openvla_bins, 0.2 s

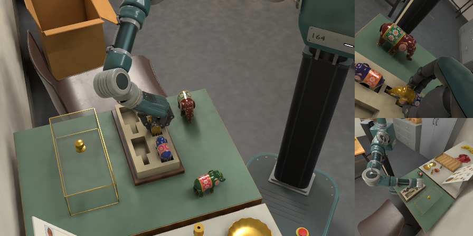R -63 16 1359, 1 69 72, 96 -20 18, 21, tips 15 28 124, 24 63 126, 6 65 125, -11 43 56, -22 41 51. Base. Camera 1079, 0 -67 -74

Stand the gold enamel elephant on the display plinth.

128 128 128 128 128 128 59 128 124 129 128 131 128 128 130 128 128 128 128 128 128 128 128 128 128
